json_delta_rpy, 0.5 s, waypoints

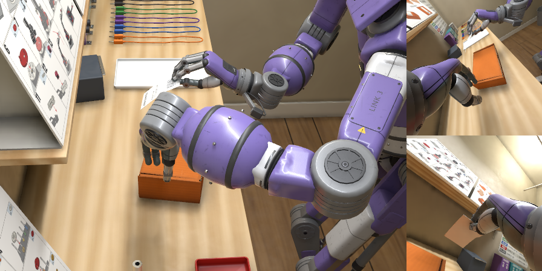R 441 -57 170, 94 0 -35, 35 0 94, 0, tips 15 42 124, 20 54 125, 4 53 125, -12 49 121. L 452 233 152, 0 0 -100, -26 96 0, 34, tips 15 -22 124, 21 -71 125, 4 -72 125, -13 -72 122. Base. Camera 384 1090 909, 0 -79 -62, -100 -2 4

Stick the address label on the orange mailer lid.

{"right": {"position": {"x": -23.1, "y": 100.7, "z": -14.8}, "rotation": {"roll": -0.1, "pitch": -0.8, "yaw": -4.1}, "thumb": {"thumb_x": 1.0, "thumb_y": 9.0, "thumb_z": -3.0}, "index": {"index_x": -0.2, "index_y": -7.7, "index_z": -3.0}, "middle": {"middle_x": -0.6, "middle_y": -3.6, "middle_z": -2.4}, "ring": {"ring_x": 0.0, "ring_y": -0.2, "ring_z": -0.1}}, "left": {"position": {"x": -0.1, "y": 0.0, "z": 0.0}, "thumb": {"thumb_x": -0.1, "thumb_y": 0.2, "thumb_z": -0.1}, "index": {"index_x": 0.0, "index_y": -0.2, "index_z": 0.0}, "middle": {"middle_x": 0.0, "middle_y": 0.3, "middle_z": -0.5}, "ring": {"ring_x": 0.0, "ring_y": 0.0, "ring_z": -0.3}}}
